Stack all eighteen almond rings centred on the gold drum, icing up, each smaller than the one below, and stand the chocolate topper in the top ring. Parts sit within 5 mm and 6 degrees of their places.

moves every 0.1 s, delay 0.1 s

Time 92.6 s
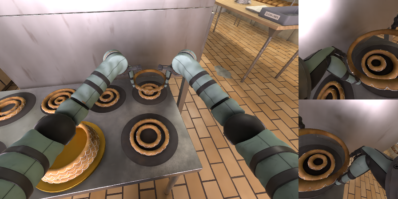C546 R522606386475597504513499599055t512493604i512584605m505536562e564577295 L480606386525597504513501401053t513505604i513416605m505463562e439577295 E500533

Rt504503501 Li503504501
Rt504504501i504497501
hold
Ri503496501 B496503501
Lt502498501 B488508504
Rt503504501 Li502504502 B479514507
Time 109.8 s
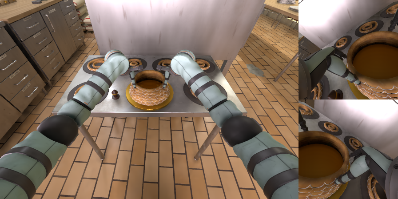C546 R521606385475597504512499599052t513495604i513584606m505537562e562579295 L482606385525597504513501401051t510503605i511417606m505462553e440578294 E500533

Ri501500500
Rt506499501i501501500 Lt505494501i501506501
R503497498t507495499i502506498 L497498498t502498501i500502501
R509496498t507495499i502507498 L491497498t500501500i500499500
R510494498t505495499 L491494498
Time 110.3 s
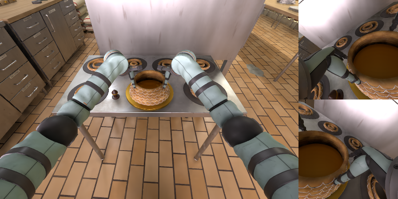C546 R522606385475597504512499599056t516492604i514584605m505537562e563579294 L481606385525597504513501401049t511503605i511420606m505462553e440579294 E500533

R506491498t498498499i499504498 L494491499t499505499i500493498m500501502
R503483498t495500500 L497482499t501505498i501494498m500500505
R501474499t495501500i499500500 L499474498t502505499i502495499m500500505
R500479498t496501500 L500480497t502503499m500500505
Rt498500500 L500491498i501496499m500500504
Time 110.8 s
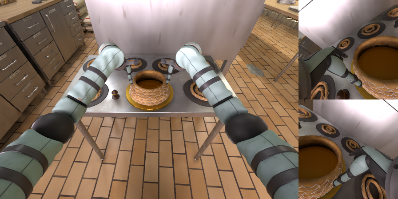C546 R524598385474597504512499599061t514490603i513590604m505537562e565577295 L478598385525597504513501401058t512509604i512414605m505463558e438577295 E500533

Lm500501504
Lt500501500
hold
hold
B501498498
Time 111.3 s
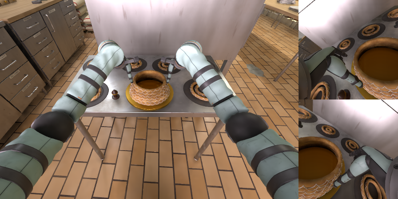C547 R524597385474597504512499599061t513489603i513589604m505537562e565576295 L478597385525597504513501401060t513510603i513411604m505464562e438576295 E500533

B503488491
B507474480
B510461469
B512452461
B513447458
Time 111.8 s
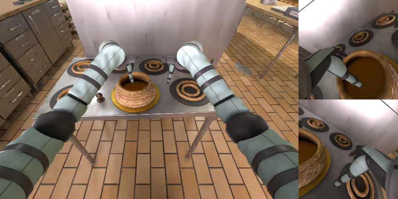C546 R525598385475597504512499599061t513490603i513589604m505537562e562576296 L480598385526597504513501401061t512511603i513411604m505464562e436575294 E500533

B513448459
B512454463
B510464470
B506477481
hold
